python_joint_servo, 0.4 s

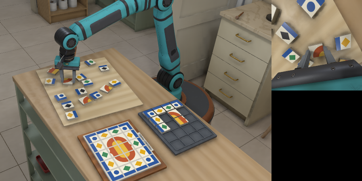R joints 7 13 92 -1 75 128, 779 -103 887, 0 0 -100, 72 -70 0, 44. Camera 1524 989 1824, -60 -53 -60, -71 70 9
arm.servo_j([0.115, 0.227, 1.602, -0.019, 1.310, 2.234])
arm.gripper.move(0.044)

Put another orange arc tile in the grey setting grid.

arm.servo_j([0.090, 0.205, 1.565, -0.017, 1.370, 2.238])
arm.gripper.move(0.035)
